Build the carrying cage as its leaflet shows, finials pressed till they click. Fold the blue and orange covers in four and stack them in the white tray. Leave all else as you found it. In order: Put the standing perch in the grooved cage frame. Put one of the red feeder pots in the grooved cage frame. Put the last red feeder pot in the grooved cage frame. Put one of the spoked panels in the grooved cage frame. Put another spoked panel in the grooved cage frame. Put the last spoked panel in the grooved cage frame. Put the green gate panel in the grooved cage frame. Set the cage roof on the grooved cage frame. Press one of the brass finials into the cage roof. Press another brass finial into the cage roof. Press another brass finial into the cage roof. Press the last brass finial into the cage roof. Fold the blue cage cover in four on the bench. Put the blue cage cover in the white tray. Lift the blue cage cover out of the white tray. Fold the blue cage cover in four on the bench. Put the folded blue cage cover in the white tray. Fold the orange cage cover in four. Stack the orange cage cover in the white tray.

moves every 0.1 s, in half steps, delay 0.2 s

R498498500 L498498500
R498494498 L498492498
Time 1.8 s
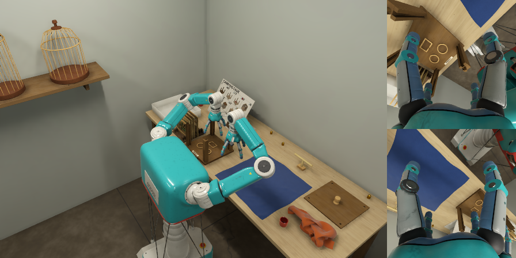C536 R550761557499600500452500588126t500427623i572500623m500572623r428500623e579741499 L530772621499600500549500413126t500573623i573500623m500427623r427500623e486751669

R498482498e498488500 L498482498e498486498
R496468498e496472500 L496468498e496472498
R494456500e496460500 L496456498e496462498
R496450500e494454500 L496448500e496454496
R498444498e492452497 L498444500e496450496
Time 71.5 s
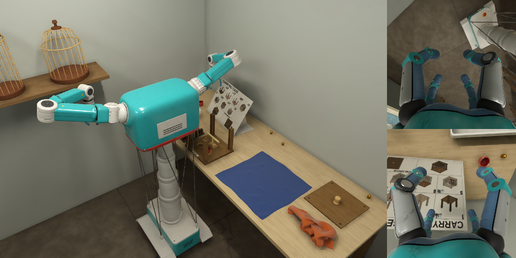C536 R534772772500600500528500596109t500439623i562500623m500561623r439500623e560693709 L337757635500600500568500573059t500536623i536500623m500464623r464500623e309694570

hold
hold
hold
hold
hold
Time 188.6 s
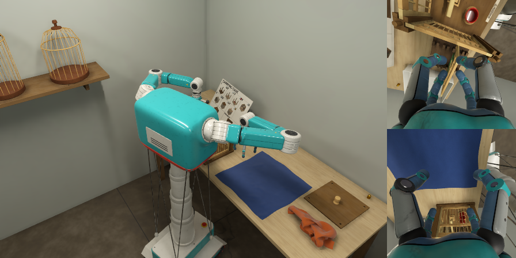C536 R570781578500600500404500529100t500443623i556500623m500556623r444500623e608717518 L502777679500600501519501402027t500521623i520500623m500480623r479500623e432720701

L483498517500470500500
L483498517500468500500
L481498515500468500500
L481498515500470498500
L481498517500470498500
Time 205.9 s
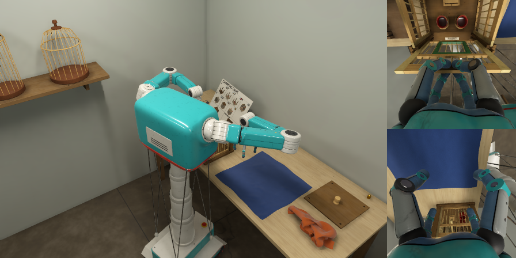C536 R570781578500600500404500529100t500443623i556500623m500556623r444500623e608717518 L500769636499600500597501477008t500511621i510500622m500489622r490500622e458716696

L500508500t501488493m503519488r517501490
L498510498t501488493m503519488r517501490
L498510498t501488493m503519488r517501490
L500508500t501488493m503519488r517501490
L500508500t501488493m503519488r517501490
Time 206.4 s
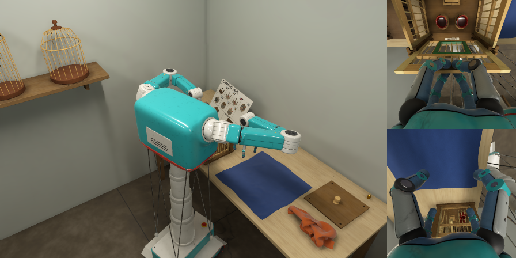C536 R570781578500600500404500529100t500443623i556500623m500556623r444500623e608717518 L500772636499600500597501477008t500511622i510500622m500489622r490500622e458718696

L498510498t501488493m503519488r517501490
L498510498t501488493m503519488r517501490
L500508500t501488493m503519488r517501490
L500508500t501488493m503519488r517501490
L498508498t501488493m503519488r517501490
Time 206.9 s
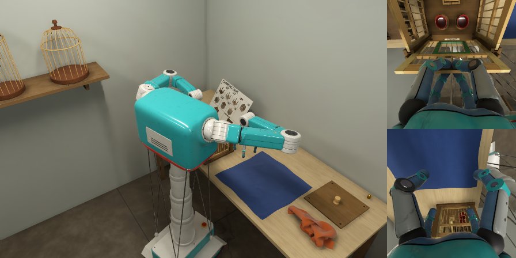C536 R570781578500600500404500529100t500443623i556500623m500556623r444500623e608717518 L500776636500600500597500477008t500511622i510500622m500489622r490500622e457720696

L498510498t501488493m503519488r517501490
L498510500t501488493m503519488r517501490
L498508500t501488493m503519488r517501490
L498508500t501488493m503519488r517501490
L500510500t501488493m503519488r517501490
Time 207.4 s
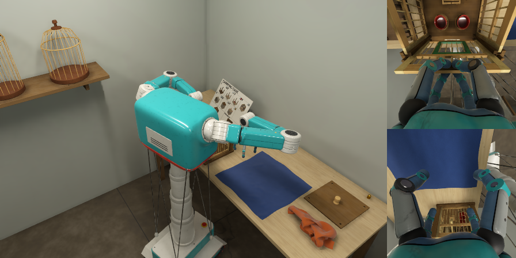C536 R570781578500600500404500529100t500443623i556500623m500556623r444500623e608717518 L500779636500600500597500477008t500511622i510500622m500489622r490500622e457722695

L500510500t501488493m503519488r517501490
L498510500t501488493m503519488r517501490
L498508500t501488493m503519488r517501490
L498508500t501488493m503519488r517501490
L500510500t501488493m503519488r517501490
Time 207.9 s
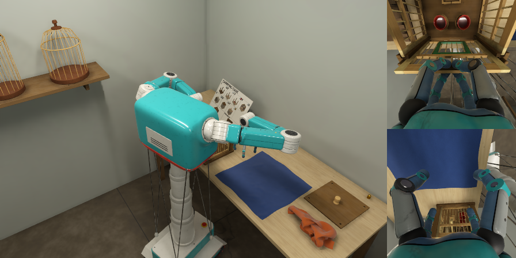C536 R570781578500600500404500529100t500443623i556500623m500556623r444500623e608717518 L500782636500600500597500477008t500511622i510500622m500489622r490500622e457724695

L500510500t501488493m503519488r517501490
L498510500t501488493m503519488r517501490
L498508498t501488493m503519488r517501490
L498508500t501488493m503519488r517501490
L500510500t501488493m503519488r517501490
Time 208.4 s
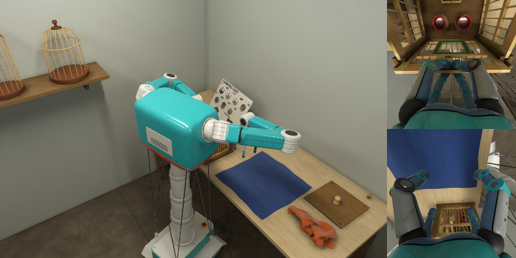C536 R570781578500600500404500529100t500443623i556500623m500556623r444500623e608717518 L500785636500600500597501477008t500511622i510500622m500489622r490500622e457726695

L500510500t501488493m503519488r517501490
L498510500t501488493m503519488r517501490
L498508500t501488493m503519488r517501490
L498504500t501488493m503519488r517501490
Lt501488493m503519488r517501490
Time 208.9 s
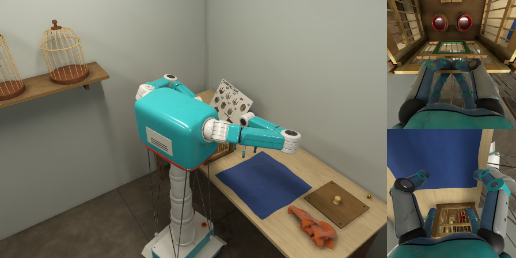C536 R570781578500600500404500529100t500443623i556500623m500556623r444500623e608717518 L500788637500600500597500477008t500511622i510500622m500489622r490500622e456728694

Lt501488493m503519488r517501490
Lt501488493m503519488r517501490
Lt501488493m503519488r517501490
L500502500t501488493m503519488r517501490
L500504500t501488493m503519488r517501490
L498506500t501488493m503519488r517501490
L498506498t501488493m503519488r517501490
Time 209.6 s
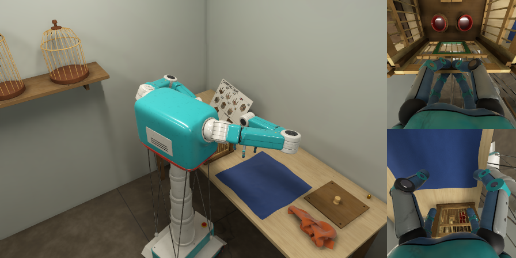C536 R570781578500600500404500529100t500443623i556500623m500556623r444500623e608717518 L500789637500600500597500477008t500511622i510500622m500489622r490500622e456728694

L498506498t501488493m503519488r517501490
L498504500t501488493m503519488r517501490
L500504500t501488493m503519488r517501490
L500506500t501488493m503519488r517501490
L498506500t501488493m503519488r517501490
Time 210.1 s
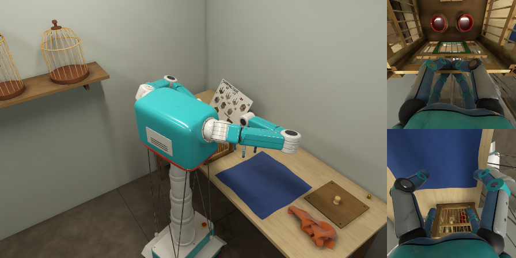C536 R570781578500600500404500529100t500443623i556500623m500556623r444500623e608717518 L500791637500600500597500477008t500511622i510500622m500489622r490500622e456730694

L498498500t501488493i479501486m503519488r517501490
Lt501488493i479501486m503519488r517501490
Lt501488493i479501486m503519488r517501490
Lt501488493i479501486m503519488r517501490
Lt501488493i479501486m503519488r517501490
Lt501488493i479501486m503519488r517501490
Lt501491495i484501491m502514492r512501493
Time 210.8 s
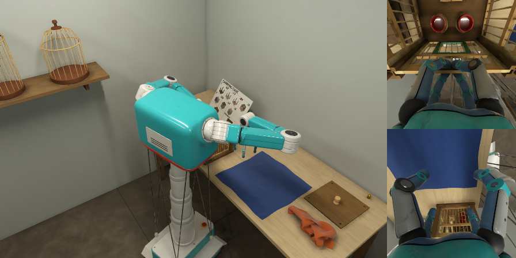C536 R570781578500600500404500529100t500443623i556500623m500556623r444500623e608717518 L500791637500600500597500477011t500512622i512500623m500488622r488500622e456730694

Lt500497499i495500498m501504498r504500498
Lt500501500i501500500m500499500r499500500
L498498498t500502500i502500500m500498500r498500500
Lt500503500i503500500m500497500r497500500
Lt500503500i503500500m500497500r497500500
Lt500503500m500497500r497500500
hold
Li503500500m500498500r497500500
Lt500502500i503500500m500498500
Lt500502501m500498501r498500501
Li502500501
Lt500501501r499500501
Li501500500
hold
R502496496500502500500t500508500i495500500m500496500r505500500 L498492500t500505500i505500500m500495500r495500500
R517492487500508500500t500515500i488500500m500489500r512500500 L498472500t500513500i513500500m500487500r487500500
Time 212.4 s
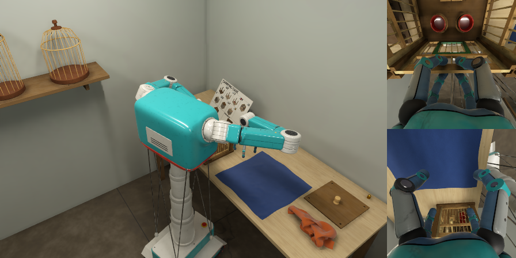C536 R570781578500600500404500529100t500443623i556500623m500556623r444500623e608717518 L500792636500600500597500477023t500518623i518500623m500482623r482500623e456730694

R536486476500514500500r512500500 L500448500t500521500i521500500m500479500r479500500
R554482465500522500500t500507500i488500500m500489500r512500500 L502422502498498500500t500525500i526500500m500474500r474500500
R567478456500528500500t500502500i488500500m500489500r512500500 L504410506494494496500t500526500i528500500m500472500r472500500
R573476455500528500500t500502500i489500500m500488500r510500500 L505422516489486489500t500527500i529500500m500471500r471500500
R573476455502528500500t500504500i495500500m500495500r505500500 L506440526485480485500t500524500i525500500m500474500r474500500
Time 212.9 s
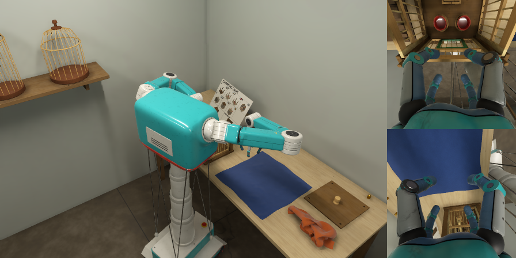C536 R581778572500600500410500543072t500457623i542500623m500543624r459500623e605709505 L501777637501600498598499479078t500547624i545500624m500455624r455500624e455721696

R573476455500530500500t500504500i496500500m500495500r504500500 L506454532483478483500t500516500i519500499m500481499r481500499
R573474455500530500500t500505500r502500500 L508460531481478481500
R573474455500530500500t500505500 L508464531481478481500t500505499
R573476455500530500500t500502500i496500499m500496499r504500499 L508464531481478481500t500502499
R573476455500530500500t500506499i490500498m500490498r510500498 L508464531481478481500
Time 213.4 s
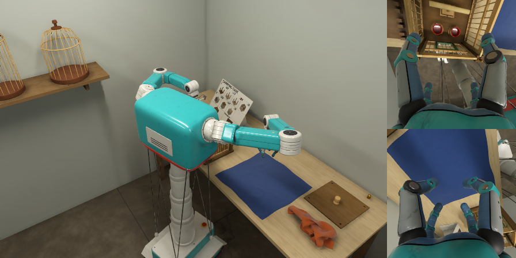C536 R601772560500600500425500566058t500463623i535500623m500535624r465500623e597696491 L503764645519597484598481500126t500572624i572500623m500428623r427500623e438717701

R571476454500528500500t500501500i501500500m500500499r499500500 L508464531481478481500
R563476448500530500500t500501500m500502500r497500500 L508464531481478481500
R548478439500530500500i505500501r495500501 L508464529483478481500
R527480428500530498500 L508464529483478481500
R509480418500532498500 L508462529481478481500
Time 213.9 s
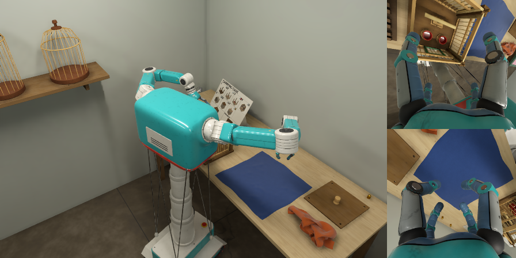C536 R619766547499600500446500584053t500466623i534500623m500533623r467500623e590688484 L507755653540588474591466525126t500573623i573500623m500427623r427500623e422716702

R497482416500532500500 L508462531481478481500
R493482415500530500500 L508464531481478481500
R493482413500530500500 L508466529481478481500
R493482413500530500500e443462478 L508464529481478481500
R493482413500532500500 L508464529481478481500
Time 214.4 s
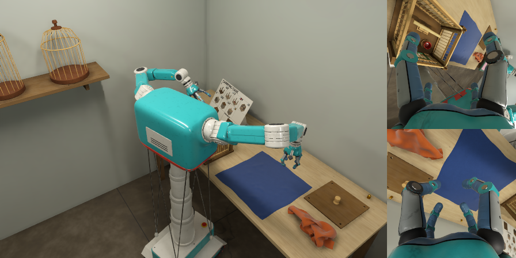C536 R620762524500600500472500596054t500466623i534500623m500533623r466500623e576674477 L510745661560574470577458549126t500573623i573500623m500427623r427500623e409716700

R495482414502532500500 L510464529481478481500
R495484414500530500500 L510464529481478481500
R495484416500530500500 L510464529483478481500
R495482414500532502500 L508466529483478481500e475494490
R495482416500530500500 L508466527481480481500
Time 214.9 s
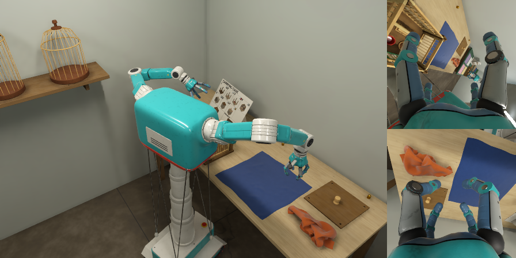C536 R619758501500600500501500600054t500466623i534500623m500533623r466500623e562667473 L513735669577557473556457570126t500573623i573500623m500427623r427500623e401716697

R495484426500526500500 L509468523483482483500
R496488438500522500500 L507474520487484485500
R497490454500518500500 L505480516491488489500
R498492468500512500500 L503486510493492492500
R499494484 L502490504
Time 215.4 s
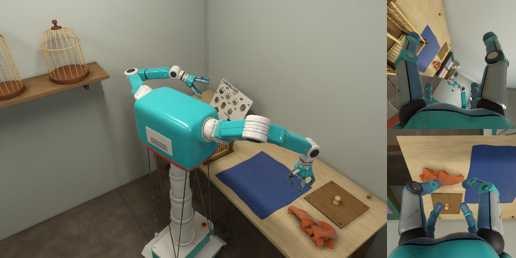C536 R618754483500600500524500597054t500466623i534500623m500533623r466500623e555664472 L515728676588542479538461584126t500573623i573500623m500427623r427500623e396716696

hold
R500498500 L500498500
hold
hold
L500498498500498500500
R500500500 L500500500
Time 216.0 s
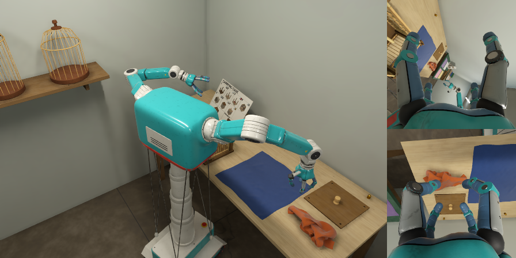C536 R618754481500600500526500597054t500466623i534500623m500533623r466500623e555664471 L515727676589540480536461585126t500573623i573500623m500427623r427500623e396716695

hold
hold
hold
B500500502
B500500507
B500500516
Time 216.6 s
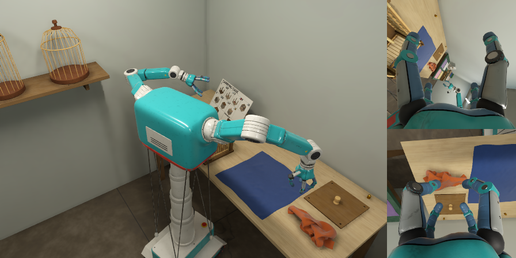C536 R618754481500600500526500597054t500466623i534500623m500533623r466500623e555664471 L515727677590540481535461585126t500573623i573500623m500427623r427500623e396716695

B500500526
R498498500 B500501534
L498498500 B500501540
R502498502 B500502547
R502498502 B500502554
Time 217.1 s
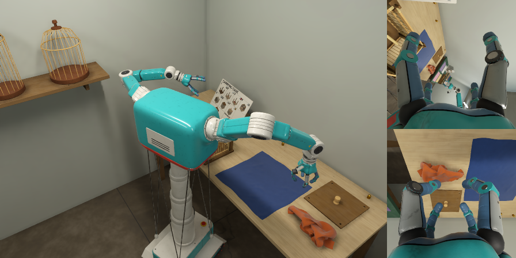C536 R626754494500600500517500599054t500466623i534500623m500533623r466500623e564664479 L506727680591540489528461588126t500573623i573500623m500427623r427500623e385716687

B500503560
B500504566
L498498502 B500505571
B500506576
R500498502 B500507580
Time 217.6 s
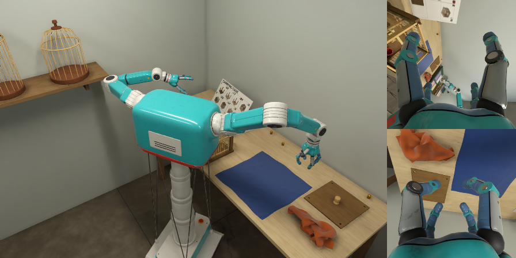C536 R640754529500600500496500600054t500466623i534500623m500533623r466500623e583664500 L483727684591540509508461592126t500573623i573500623m500427623r427500623e363716665

B500509583
B501511585
B501512587
B501513587
L500498498 B501515585
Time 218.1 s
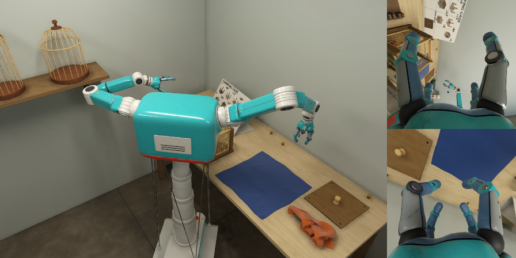C536 R646754579500600500467500594054t500466623i534500623m500533623r466500623e600664535 L451727681585540535481461590126t500573623i573500623m500427623r427500623e342716629

B501517582
B500519578
B500520577
B499522574
B499524567
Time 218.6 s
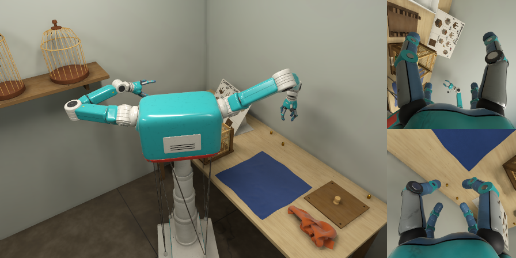C536 R637754632500600500439500580054t500466623i534500623m500533623r466500623e607664577 L420727670570540559454461580126t500573623i573500623m500427623r427500623e332716586

R500498498 B499525563
B499527558
R500498498 B498528551
R500498498 B497530545
B497531540
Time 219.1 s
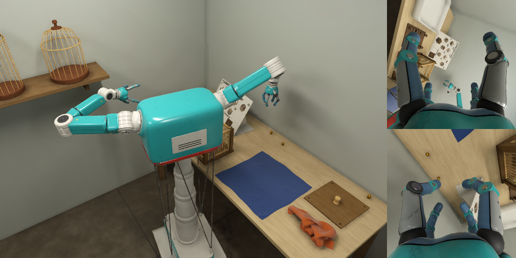C536 R619754671500600500422500563054t500466623i534500623m500534623r466500623e603664610 L399728656554540574437461567126t500573623i573500623m500427623r427500623e334716554

B496532537
B496533529
R502498496 L502496500 B496534526
B496535518
R502498498 L502498500
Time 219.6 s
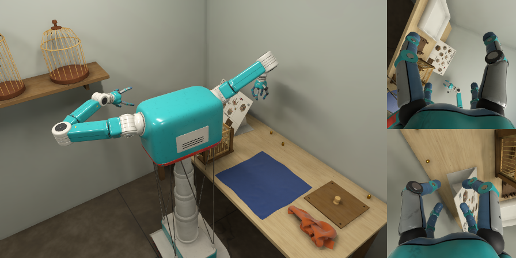C536 R607754688500600500415500553054t500466623i534500623m500534623r466500623e598664625 L390727647545540580429461559126t500573623i573500623m500427623r427500623e337716538

B490535508
B478535507
B465534516
B454532522
B446531523
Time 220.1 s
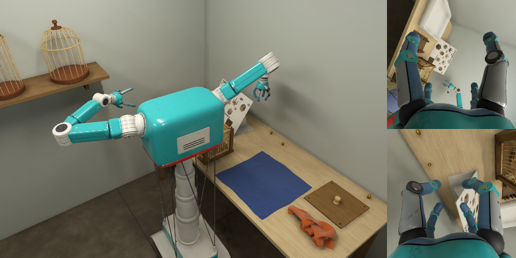C536 R614754678500600500417500556054t500466623i534500623m500534623r466500623e603664614 L396728643547540579431461561126t500573623i573500623m500427623r427500623e340716535

B440530523
B438529523
B440528523
B445527523
B454526522
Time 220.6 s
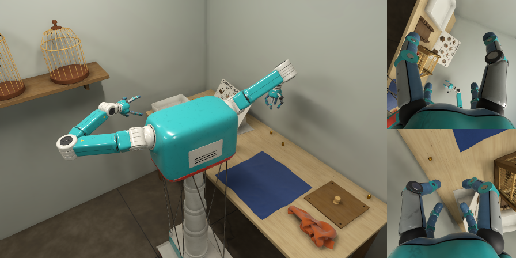C536 R629754650500600500417500556054t500466623i534500623m500534623r466500623e618664588 L411727616547540579431461561126t500573623i573500623m500427623r427500623e355716509

B466526522
B479526523
B491526519
B497526509
R498498502 B499525482
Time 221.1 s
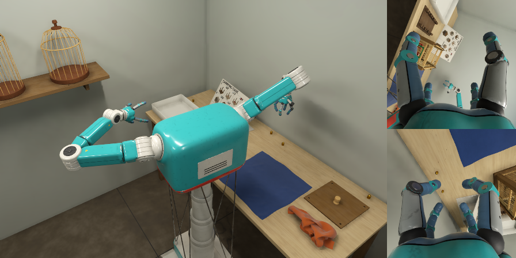C536 R635754639500600501416499554054t500466623i534500623m500534623r466500623e625664577 L417727601545540580430461560126t500573623i573500623m500427623r427500623e363716494

L504496500 B499525458
R509498491 L506494496 B499524442
L504498500 B499522435
B499522428
R500498502 B499522424
